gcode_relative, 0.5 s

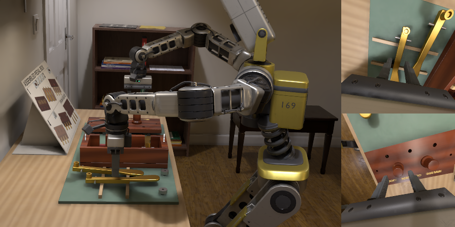R 516 -181 118, 0 0 -100, 96 29 0, 54. L 425 351 64, 0 0 -100, 29 -96 0, 34. Base. Camera 27 1531 614, 19 -94 -28, -98 -21 5

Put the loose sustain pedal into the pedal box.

T2 G91 G1 X-0.2 Y0.1 Z-24.5
